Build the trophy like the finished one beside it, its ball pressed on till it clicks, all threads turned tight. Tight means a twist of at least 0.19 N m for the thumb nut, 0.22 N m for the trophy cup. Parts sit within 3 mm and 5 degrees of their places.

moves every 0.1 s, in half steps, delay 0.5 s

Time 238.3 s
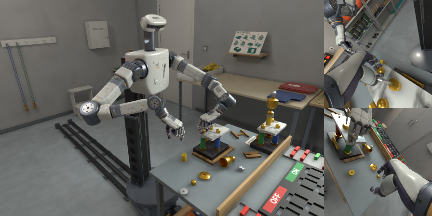C522 R514642491500600500596500471032t515514625i515579626m507544574r490540566l479539559e409603490 L559651523488599498598512514015t518467623i524435625m506439624r490460559l479460553e581599606

L502498508502516499500t497468485i498520493m500510495r499499499l500500499
hold
Lt495467484r499499499
Lt496478492i498513496m500506497r500499500
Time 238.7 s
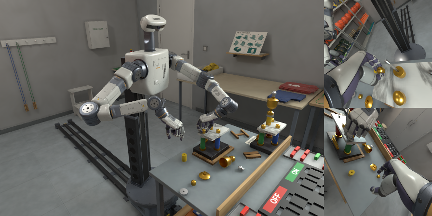C522 R514642491500600500596500471032t515514625i515579626m507544574r490540566l479539559e409603490 L559651523489599504593512464014t519467623i523435625m506441624r490459557l478459552e570591587

Lt499495498i499503499m500502499r501500500
Lt500501500i500498500m500499500
Lt500503500i500496500m500496500r500501500
L504498507501488497500t500506500i500494500m500492500r500501501l500500501
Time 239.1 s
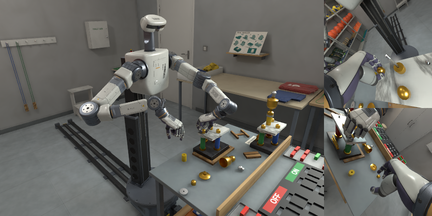C522 R514642491500600500596500471032t515514625i515579626m507544574r490540566l479539559e409603490 L559651523489599505588512454014t520468623i524435625m506441624r490458556l478458551e563589581

L506498506499452498500t498506500i500494500m500491500r500501504l500501503e570512562
L505498504500418500500t497503500i500502500m500494500r500501504
L506500506501400502500t497500501m500499501l501502505
L502500503498402501500t497496501i500504501m500503501r500501507l501502507
L499502503498434501500i500504501e545520583
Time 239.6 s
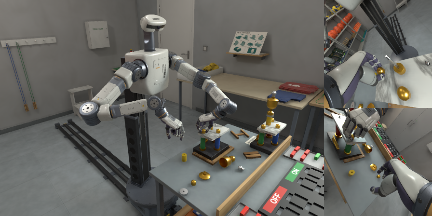C522 R514642491500600500596500471032t515514625i515579626m507544574r490540566l479539559e409603490 L558651523489599505588512454020t519471624i523433625m506438625r491458556l478458551e563589581

Lt499495500i500499500m500505500
Lt500495500m501500500
Lt500495500
Lt500494498i500504499m500503499
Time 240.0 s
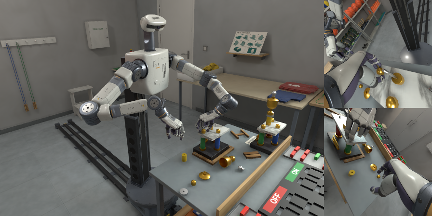C522 R514642491500600500596500471032t515514625i515579626m507544574r490540566l479539559e409603490 L559650524489599500599511501029t517476624i523431625m506431625r490459560l478460554e579594599

Lt501480493i499512497m499511496r499500498l500499498
Lt503468486i498518495m499518493r500500497l501500497
L497500499500504500500t504465483i498519494m499519491
L499498498500528500500r500500497l501499497
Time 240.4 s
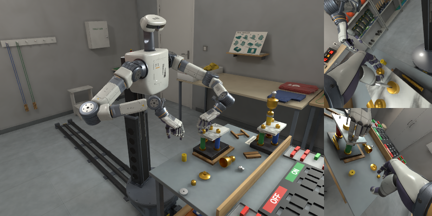C522 R514642491500600500596500471032t515514625i515579626m507544574r490540566l479539559e409603490 L559650524489599496595512529023t515471625i523433626m506434626r491460566l479461560e584596609

L499498498500556500500t504465483m499518492r500500497l501500497
L497498499500568500500i497518494
L496498500500572500500i496519493r500500497l500500498
L497500502502574499500
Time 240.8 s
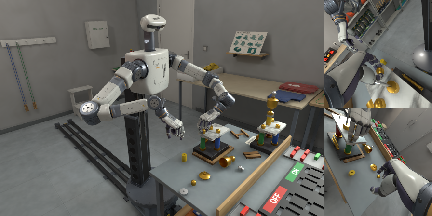C522 R514642491500600500596500471032t515514625i515579626m507544574r490540566l479539559e409603490 L559651524489599496595512529018t515468624i524434625m506435625r490460565l479461559e584597609

L499500503502568499500t494467483m500514493r500499497l500500498
L500498504502544499500
L501498506500518500500t488468484l500499498
Lt487468484i498520492m501511494r499499499
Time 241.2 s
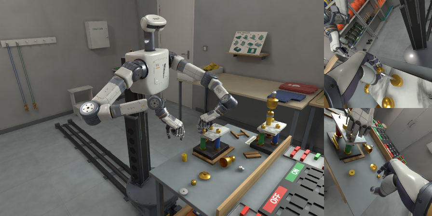C522 R514642491500600500596500471032t515514625i515579626m507544574r490540566l479539559e409603490 L559651523488599500599512498014t521466624i525435625m505438624r491460561l479461555e578594598

hold
Lt485468483r499499499l500499499
Rt500497500i501504500m499500504
Rt500489501i503513501m498505522 Lt483467483m500511494r500499499l500499499
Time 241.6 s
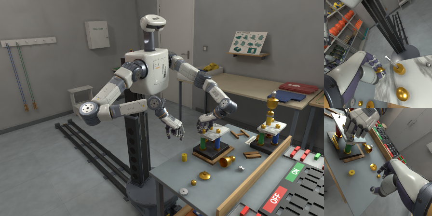C522 R514642491500600500596500471032t515514625i515579626m507544574r490540566l479539559e409603490 L559651523490599505589512456012t527465623i523435625m505441624r491460558l479461553e564589582

Rt500480500i505519500m498524542
Rt500477498i504521498m501554544
Ri502513498m503553529
Rt500491498i504508498m501540509
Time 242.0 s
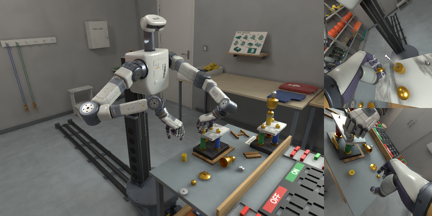C522 R514642491500600500596500471032t515514625i515579626m507544574r490540566l479539559e409603490 L559651523489599505588511454012t527465623i523435625m506441624r490459557l478459552e564589581

Ri503502499m500518500
Ri503501500m499508500
hold
Rm500501500
